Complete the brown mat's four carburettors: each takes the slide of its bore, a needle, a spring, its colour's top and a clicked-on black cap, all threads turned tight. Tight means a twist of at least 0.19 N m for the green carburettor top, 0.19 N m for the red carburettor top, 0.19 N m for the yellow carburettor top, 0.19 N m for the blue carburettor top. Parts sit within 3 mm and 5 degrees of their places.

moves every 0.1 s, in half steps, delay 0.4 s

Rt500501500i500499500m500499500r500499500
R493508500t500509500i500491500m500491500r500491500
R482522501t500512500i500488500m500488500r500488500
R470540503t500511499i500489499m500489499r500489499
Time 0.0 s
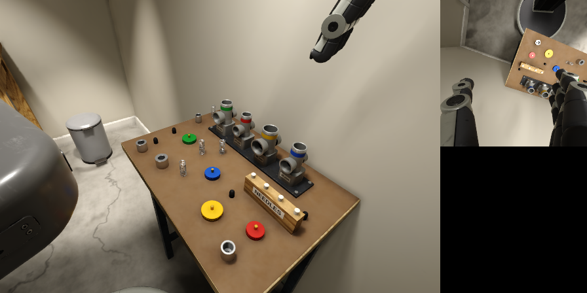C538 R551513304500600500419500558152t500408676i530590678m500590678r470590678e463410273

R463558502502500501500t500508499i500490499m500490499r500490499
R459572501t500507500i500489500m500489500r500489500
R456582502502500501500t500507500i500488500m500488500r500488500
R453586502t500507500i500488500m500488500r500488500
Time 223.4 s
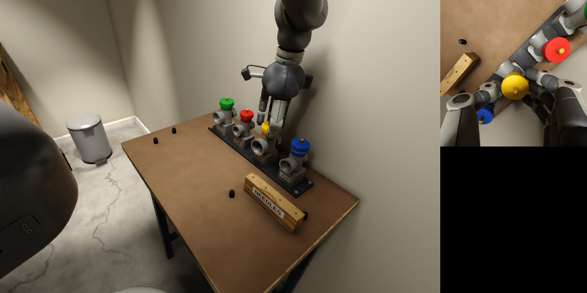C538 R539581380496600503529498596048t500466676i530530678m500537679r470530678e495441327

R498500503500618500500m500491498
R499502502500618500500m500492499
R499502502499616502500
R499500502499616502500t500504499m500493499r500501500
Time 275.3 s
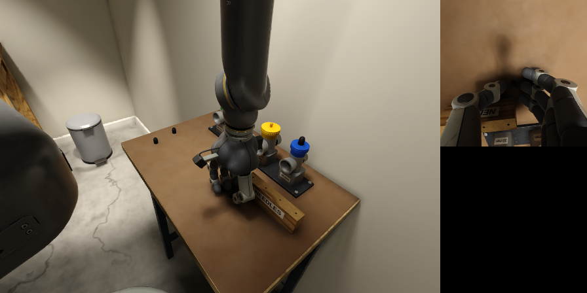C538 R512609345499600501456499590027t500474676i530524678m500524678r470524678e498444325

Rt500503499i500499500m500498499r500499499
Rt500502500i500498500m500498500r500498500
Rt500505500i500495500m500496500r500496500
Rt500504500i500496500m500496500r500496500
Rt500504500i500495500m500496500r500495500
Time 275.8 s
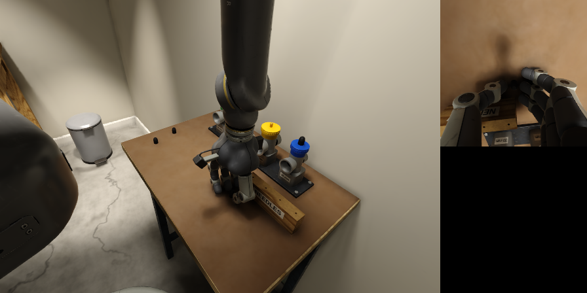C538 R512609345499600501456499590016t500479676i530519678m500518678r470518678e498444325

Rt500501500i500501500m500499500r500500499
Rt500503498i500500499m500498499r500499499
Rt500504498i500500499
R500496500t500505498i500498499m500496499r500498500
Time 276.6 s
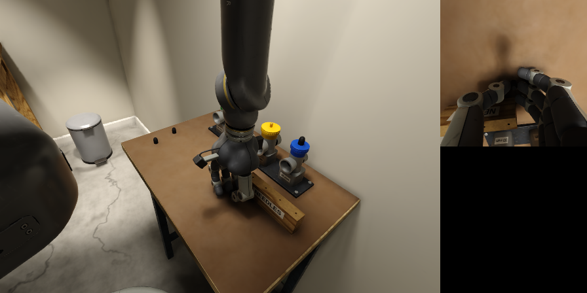C538 R512609345499600501456499590011t500483675i530515677m500518678r470514677e498444325

R514386515m500494498
R521388526503500502500
R536398545
R550416563
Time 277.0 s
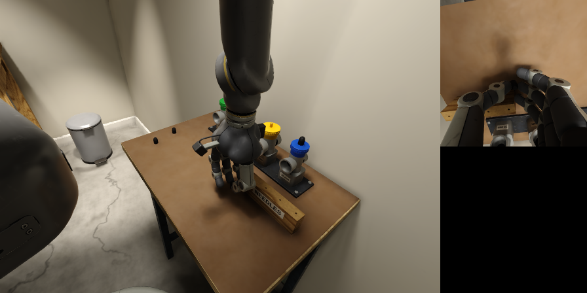C538 R512598345499600501456499590011t500484675i530514677m500518679r470513677e494435319

R562450580502500504500
R573482593503500502500
R574502594
R567512586502500501500
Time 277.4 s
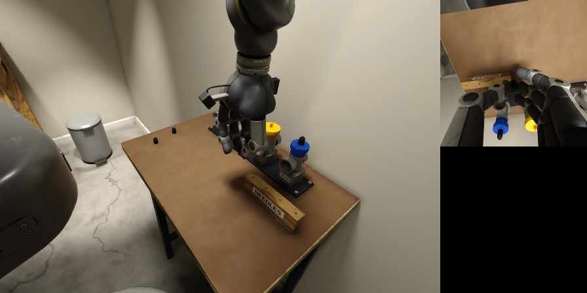C538 R517574351499600503456497589011t500483675i530514677m500517678r470513677e484423306

R549518565503500500500
R531520541
R514512518
R504504505
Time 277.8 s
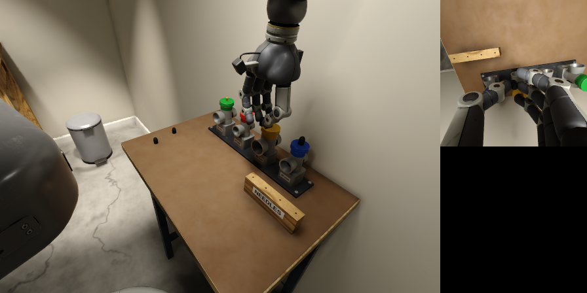C538 R532568370497600504456495589011t500483675i530514677m500517678r470513677e490429312

hold
hold
R502506497509500504500
R502514494517500508500
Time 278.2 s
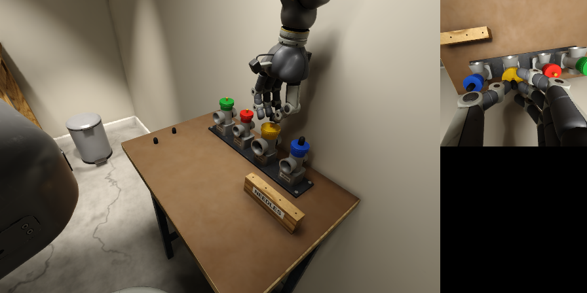C538 R539571380497600505456494589011t500483675i530514677m500517678r470513677e496437318

R503520492514500505500
R501524498
R499516502
R500506500
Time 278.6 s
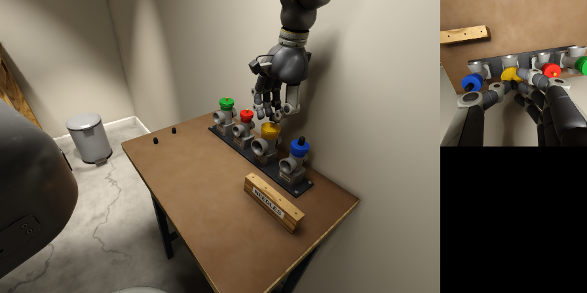C538 R539572381496600508456492589011t500483675i530514677m500517678r470513677e497437316

hold
hold
R499498502t500502500m500495498
R500496500t500501500m500498499
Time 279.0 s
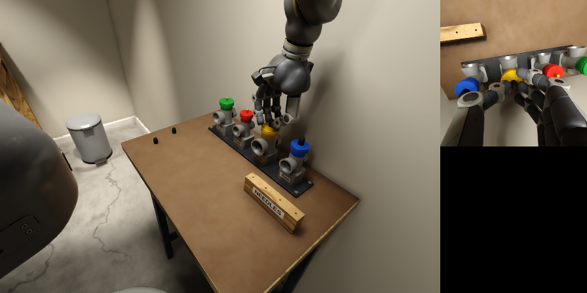C538 R540576380494599513456485588011t500483675i530514677m500517678r470513677e501439313

R500494500t500499500i500501500m500501500r500501500
R500490500t500498499i500503500m500503500r500503500
R494472501t500497500i500504500m500504500r500504500
R482454504t500495500i500505500m500504500r500505500
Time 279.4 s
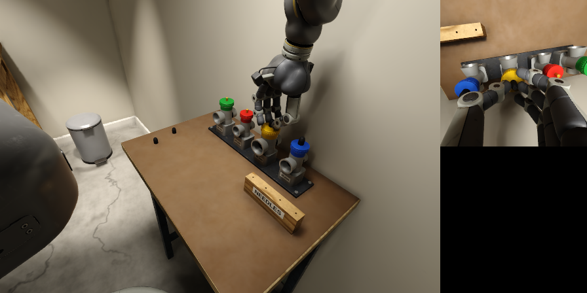C538 R540576380494599513456485589011t500483675i530514677m500517678r470513677e501439313

R445458513498500499500t500493501i500507501m500505500r500508501
R408476525496500499500i500506501r500507501
R386506531496500499500i500505501r500506501
R383530532496500499500r500503500
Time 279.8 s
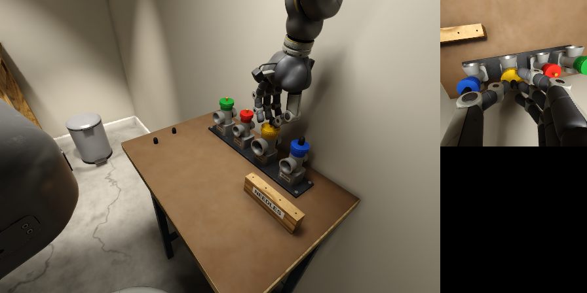C538 R539573380494599513456485589015t500481675i530516677m500520678r470515677e500437313

R384542527494500498500
R385542529494500498500t500499500
R383542529494500498500
R383544529m500499500
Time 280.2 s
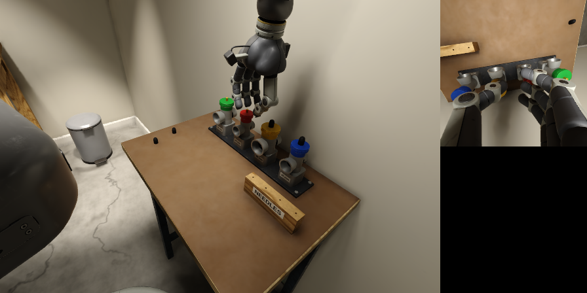C538 R522568384495599512456487589025t500475676i530522678m500524678r470522678e489430315

R384544530497500498500
R384544530494500498500
R383544529494500498500
R385546529497500498500
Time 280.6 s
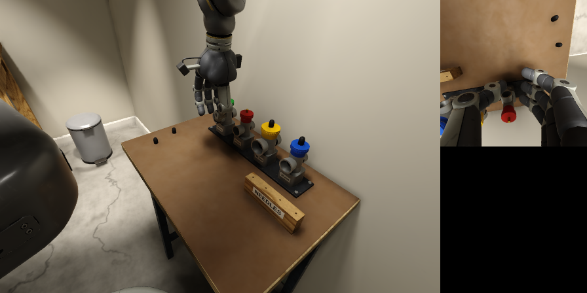C538 R496577390496600507456492589027t500474676i530523678m500525679r470524678e479430328

R392552526497500498500
R405556523
R435556516498500499500
R467548507
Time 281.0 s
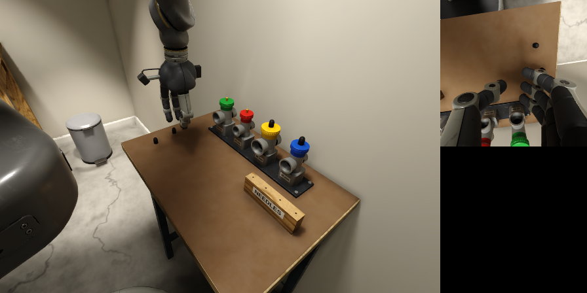C538 R470587397498600503456496590026t500474676i530523678m500524678r470524678e466434342

R488526503
hold
hold
R501500498
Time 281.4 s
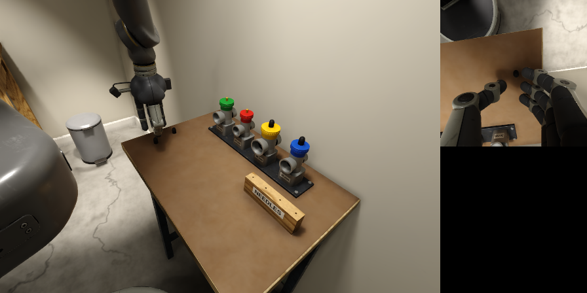C538 R450599401500600501456499590026t500474676i530523678m500524678r470524678e453443354

R503502500
R503514500
R500524500
R500528500
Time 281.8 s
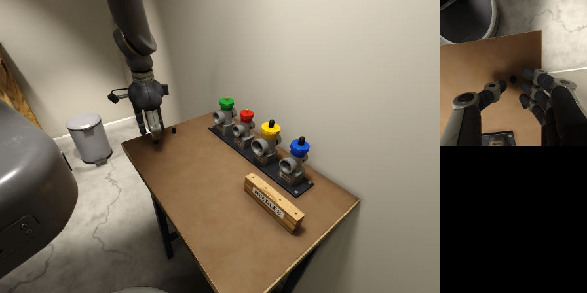C538 R449603402500600501456499590026t500474676i530523678m500524678r470524678e452445356

R502526501
hold
R501504498
hold
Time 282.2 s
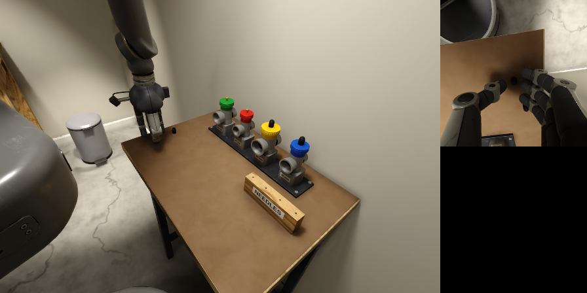C538 R449606402500600501456499590026t500474676i530523678m500524678r470524678e452448359

hold
Rt500504500i500495500m500495500r500496500
Rt500511500i500490500m500494500r500489500
Rt500510500i500495500m500494500r500490500
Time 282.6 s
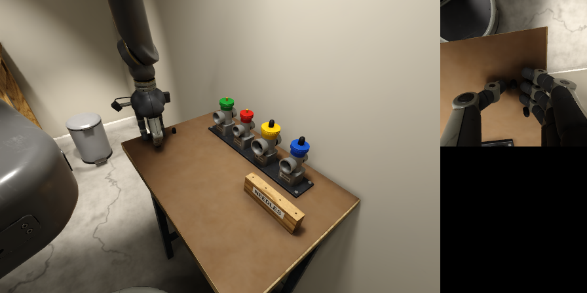C538 R449609402500600501456499590026t500474676i530523678m500524678r470524678e452450360

Rt500505500i500494500m500494500r500495500
Ri500499500m500498500
Rt500503498i500497499m500497498r500500499
R500496500t500505498m500497498r500498499
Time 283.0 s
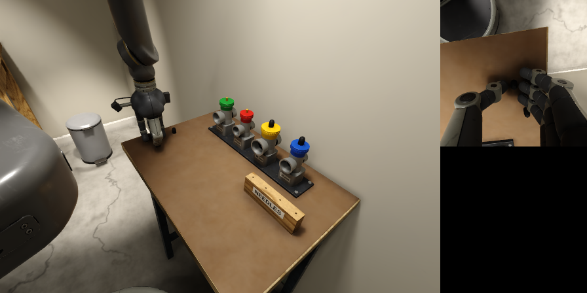C538 R449609402500600501456499590017t500479676i530518678m500520679r470518678e452450360

R509478502i500498499
R522456507i500498500m500496499e513472477
R554440516i500498500e533466467
R580432523502500501500e550468460
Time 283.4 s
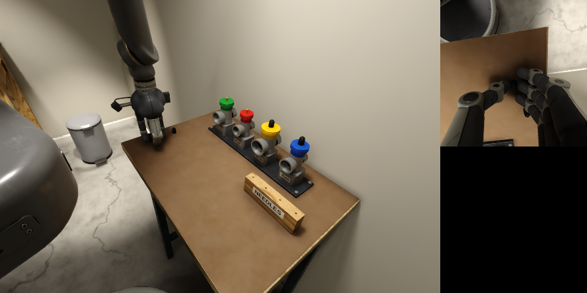C538 R449609402500600501456499590012t500482676i530515678m500518678r470515678e452450360

R594430529e559472459
R598432529502500501500e557480461
R603434530503500502500e553486463
R603434530e547490468
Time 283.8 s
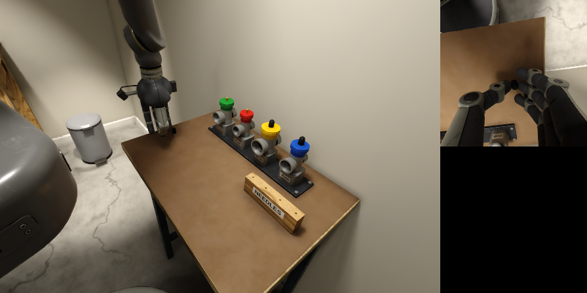C538 R457599404500600502456498590011t500484675i530513678m500518678r470513677e455445355

R603434530502500501500
R600436531502500501500
R600442531502500501500
R595456527502500501500
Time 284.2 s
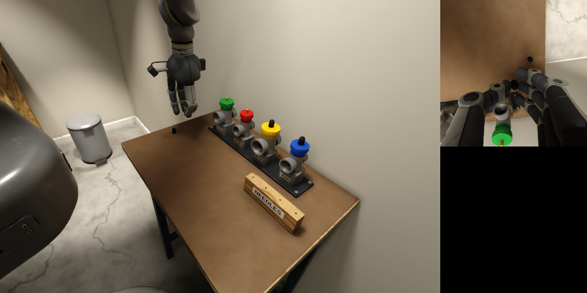C538 R479584411499600504456496590011t500484675i530512677m500518678r470513677e467439346

R573486520
R543514513
R517516508501500498500
hold
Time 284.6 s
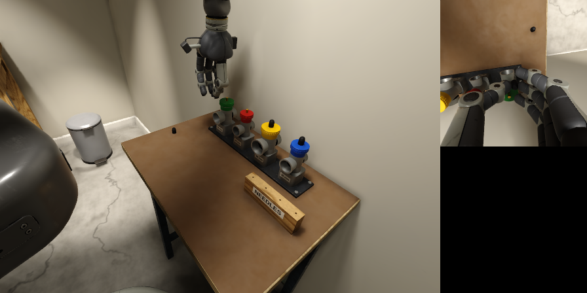C538 R501570418497600505456494590011t500484675i530512677m500518678r470513677e477439341

hold
hold
R501510498503500500500
R502518497504500501500
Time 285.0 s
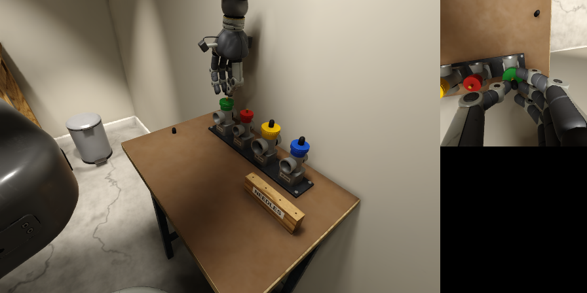C538 R509571420497600505456494590011t500484675i530512677m500518678r470513677e482444342

R502522494
R501520496
R500514500
hold
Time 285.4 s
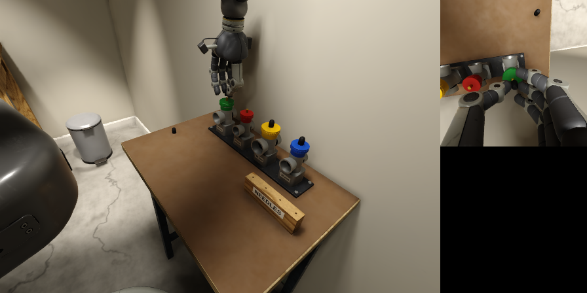C538 R509573420497600507456493589011t500484675i530512677m500518678r470513677e482444342

hold
hold
hold
R500498500t500502499
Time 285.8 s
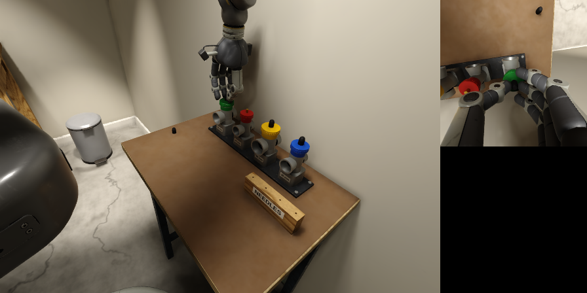C538 R509576420497600507456492589011t500484675i530512677m500518678r470513677e483446342

R500496500t500501500m500499500
R500494500t500499500i500501500m500501500r500501500
R500490500t500498500i500503500m500502500r500503500
R498474499t500496500i500504500m500503500r500504500
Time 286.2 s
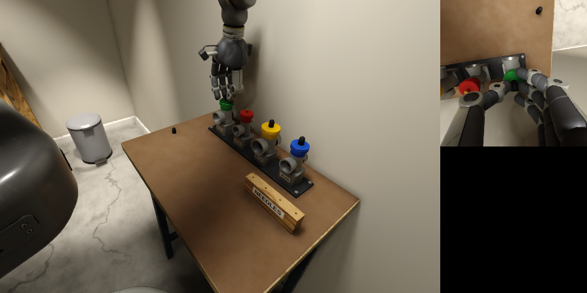C538 R509576420497600507456492589011t500484675i530512677m500518678r470513677e483446342

R493456500t500495500i500505500m500504500r500505500
R468448499497500500500t500492500i500509500m500505499r500508500
R438458498496500499500m500503499r500507500
R418504498i500506501r500505501
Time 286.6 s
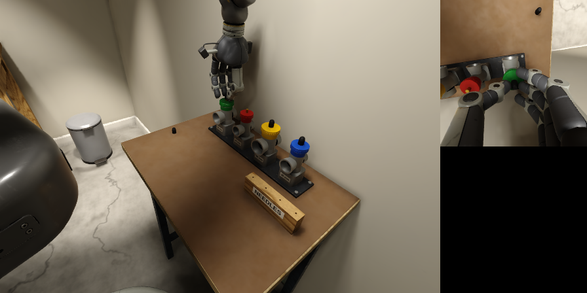C538 R509574420497600507456492589014t500482676i530514677m500520679r470514677e483445342

R408552498496500499500r500503501
R411578498496500499500
R416580499497500498500i500501500
R414580497497500498500
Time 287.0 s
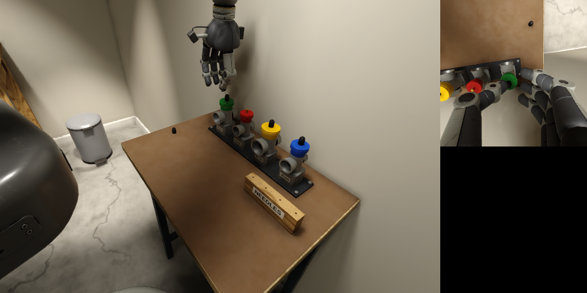C538 R500565419498600506456493589025t500475676i530522677m500524678r470522677e478439339

R416580499
R421580498497500500500
R430574497
R450560497498500499500
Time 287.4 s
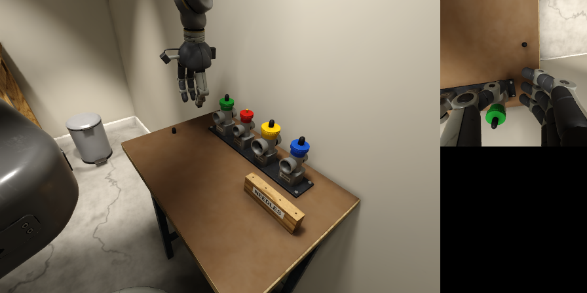C538 R481581419499600503456497590027t500474676i530524678m500524678r470524678e470441347

R470542497
R486520499
R496506499
hold
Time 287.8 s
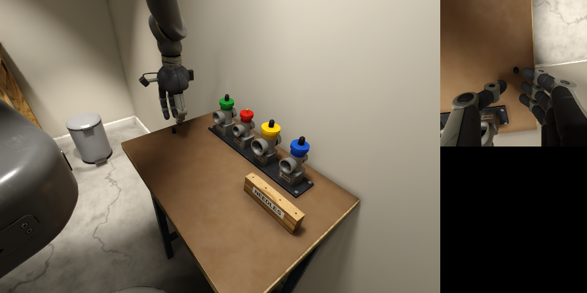C538 R465599418499600501456499590027t500474676i530524678m500524678r470524678e463450356

hold
R502512501
R503526500
R503530500
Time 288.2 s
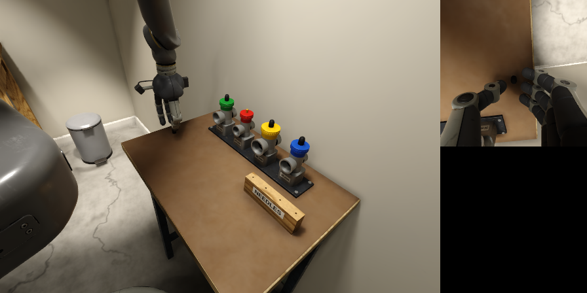C538 R462603418500600501456499590027t500474676i530524678m500524678r470524678e460453360

R502526501
R500514500
hold
hold
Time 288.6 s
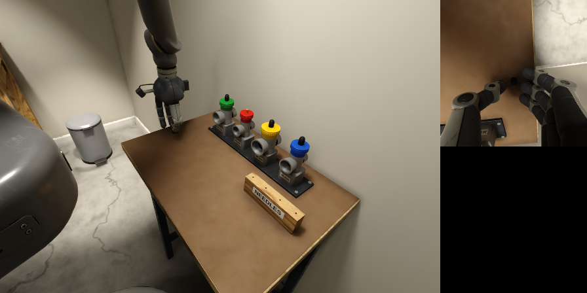C538 R462606418500600501456499590027t500474676i530524678m500524678r470524678e460455361

hold
Rt500508500i500491500m500492500r500492500
Rt500501500i500499500m500500501r500499500
Rt500503499i500498499m500498499r500498499
Rt500504500i500494500m500495500r500495500
